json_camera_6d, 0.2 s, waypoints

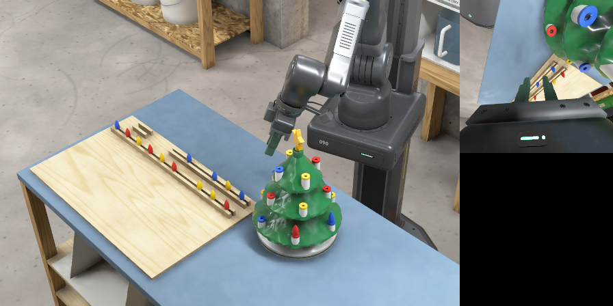R 99 -17 1844, -29 70 65, -18 63 -76, 26. Base. Camera 1298, -4 -78 -63
{"arm": {"position": [0.099, -0.017, 1.844], "rotation": [0.939, 0.341, 0.055, -0.183, 0.625, -0.759], "gripper": 0.026}, "base": [0.000, 0.000, 0.000]}

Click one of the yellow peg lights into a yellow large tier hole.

{"arm": {"position": [0.048, -0.004, 1.857], "rotation": [0.944, 0.320, 0.080, -0.148, 0.628, -0.764], "gripper": 0.026}, "base": [0.000, 0.000, 0.000]}
